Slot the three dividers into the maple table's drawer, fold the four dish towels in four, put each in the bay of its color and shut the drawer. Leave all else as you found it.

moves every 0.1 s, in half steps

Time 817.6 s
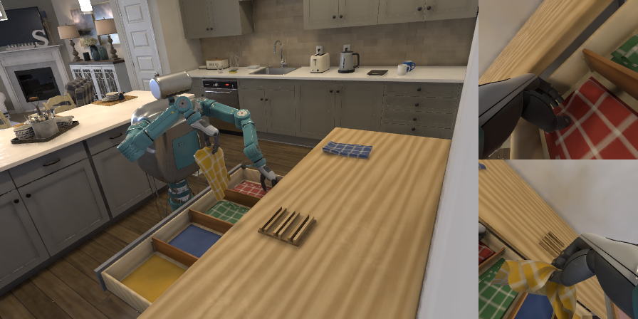C525 R461626544504600497582495443001t514532626i522547624m504550625e378613541 L518708589495600504419493558029t515475624i521432625m504431625e492636671

L499464504497500496500
L497458507497500494500m500501500
L498448511497500494500
L496444513497500494500e517460525
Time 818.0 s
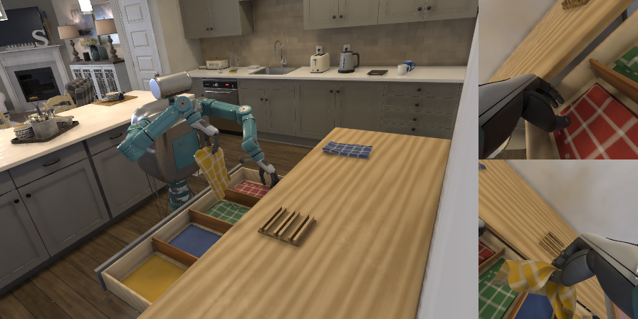C525 R461626544504600497582495443001t514532626i522547624m504550625e378614541 L517699590498600501418498558029t515475624i521432625m504431625e496631675

L499438515497500494500e517456525
L499436516495500495500e517460527
L504440524495500495500
L513442534497500494500
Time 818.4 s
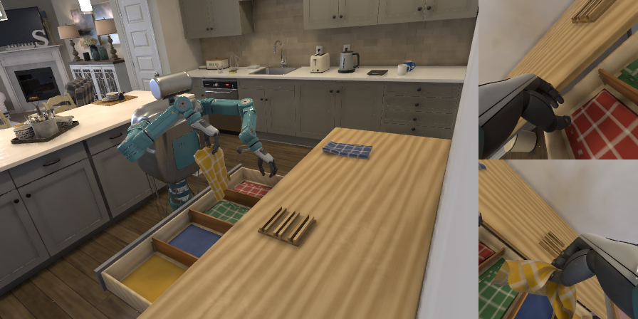C525 R461626543504600497582495443001t514532626i522547624m504550625e378614541 L517687593502600498418503558029t515475624i521432625m504431625e499623682

L521446547499500496500
L527452554497500496500
L534456563
L537458568500500498500e513472571
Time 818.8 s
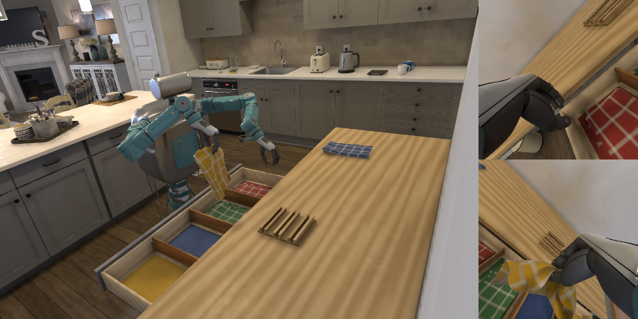C525 R461626544504600497582495443001t514532626i522547624m504550625e378614541 L524675605506600495419507558029t515475624i521432625m504431625e504618694

L538458570500500498500e510472571
L538458570500500498500e506478574
L537462566500500498500e503484569
L534464561e499486561
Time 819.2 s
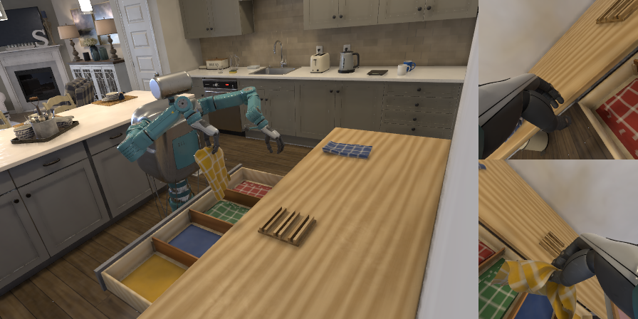C525 R461626544504600497582495443001t514532626i522547624m504550625e377614541 L532666620508600495419509558029t515475624i521432625m504431625e505613710

L525472546500500500500e498492545
L516482530e498494531
L509492513500500500500
hold
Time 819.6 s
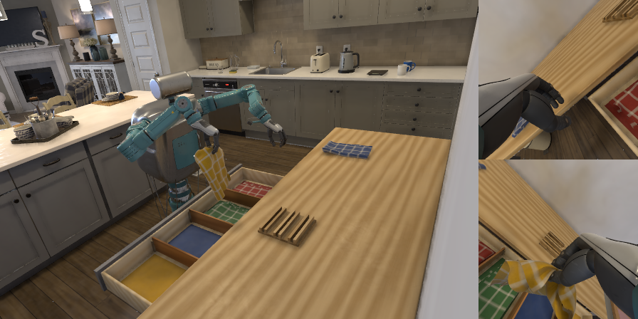C525 R461626544504600497582495443001t514532626i522547624m504550625e378614541 L536662627508600494419510558029t515475624i521432625m504431625e505611717

hold
hold
hold
B503507500
B508518500
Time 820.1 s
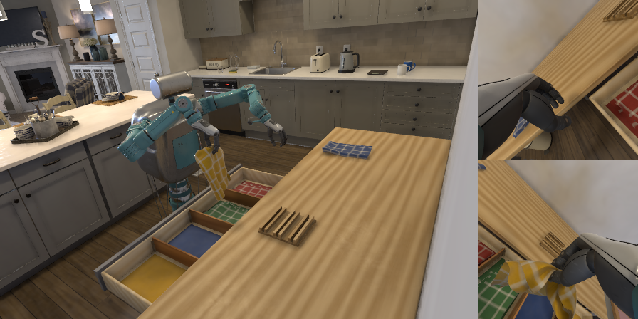C525 R463626544504600498582495442001t514532626i522547624m504550625e378614542 L537662627508600495419510558029t515475624i521432625m504431625e506611717

B513530500
B518541500
B522549500
B524554500
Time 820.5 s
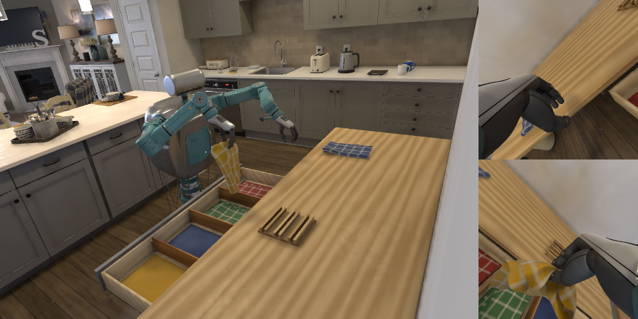C525 R481626555504600497582495443001t514532626i522547624m504550625e394614551 L555662638508600494419510558029t515475624i521432625m504431625e522611727

B524555500
B523554500
B521549500
B518541500
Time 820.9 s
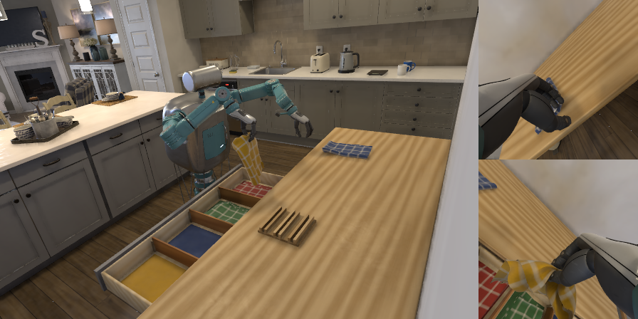C525 R503626569504600497582495443001t514532626i522547624m504550625e416614564 L577662652508600494419510558029t515475624i521432625m504431625e544611740

B514531500
B509520500
hold
hold
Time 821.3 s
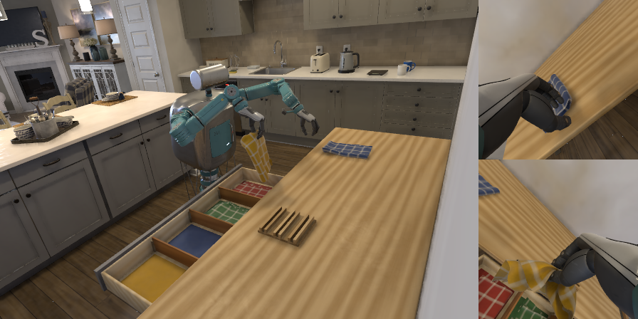C525 R510626573504600497582495443001t514532626i522547624m504550625e426614570 L584662656508600494419510558029t515475624i521432625m504431625e553611746

hold
hold
hold
hold
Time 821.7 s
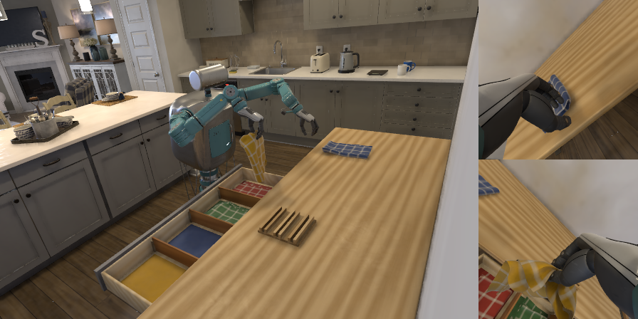C525 R509626572504600497582495443001t514532626i522547624m504550625e425614570 L583662655508600494419510558029t515475624i521432625m504431625e552611745

hold
hold
hold
hold
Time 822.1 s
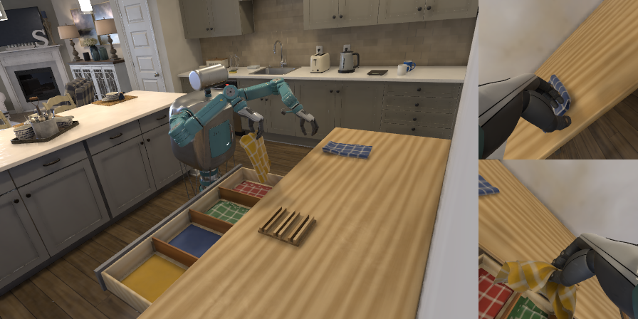C525 R509626572504600497582495443001t514532626i522547624m504550625e425614570 L583662655508600494419510558029t515475624i521432625m504431625e553611745

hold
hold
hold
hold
